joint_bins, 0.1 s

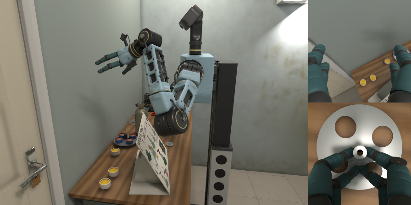R joints 22 33 10 40 41 -58 45, 493 -542 28, 34 4 -94, 11 -99 0, 12, tips 19 -14 130, 19 15 131, -19 5 129, -19 -5 129. L joints 14 57 43 142 86 -96 98, 396 300 583, 81 -31 -50, -44 -89 -16, 112, tips 19 66 131, 19 -66 131, -19 -66 131, -19 66 131. Torso joints 820. Base. Camera 61 1133 684, 18 -94 -28, -98 -18 -1

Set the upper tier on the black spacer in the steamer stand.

127 128 128 131 128 126 129 0 128 128 128 128 128 128 128 128 128 128 128 128 128 128 128 128 128 128 128 255 128 128 128 128 128 128 128 128 128 128 128 128 128 128 128 128
